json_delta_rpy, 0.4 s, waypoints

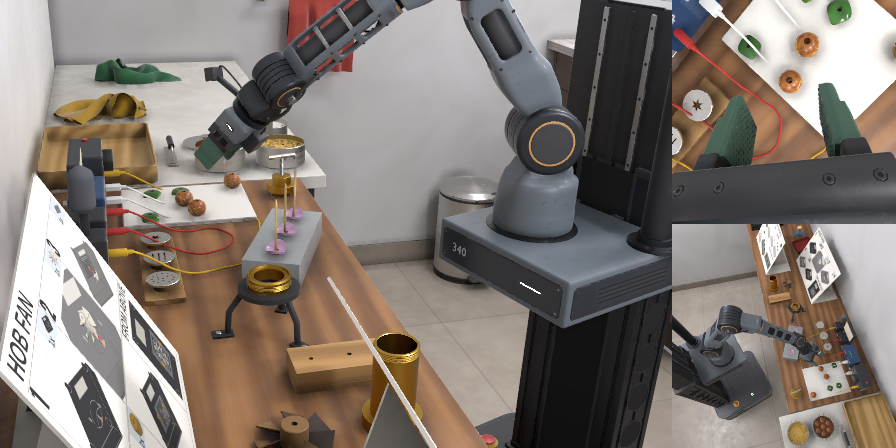R 507 -342 138, 37 -55 -75, -83 -55 -1, 55. Base. Camera 1089 912 576, -52 -77 -38, -84 55 3

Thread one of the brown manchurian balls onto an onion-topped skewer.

{"arm": {"position": {"x": 27.5, "y": -41.9, "z": -65.2}, "rotation": {"roll": 1.3, "pitch": 0.5, "yaw": -2.1}}}
